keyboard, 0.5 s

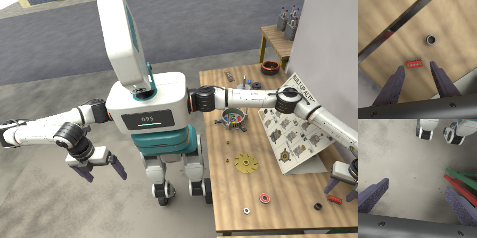R -384 634 355, 0 100 0, 100 0 -1, 128. L 484 821 308, -1 100 1, -86 -1 52, 58. Base. Camera 887, -12 71 70, 99 16 0

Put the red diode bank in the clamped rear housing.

L> d7 f14 s1
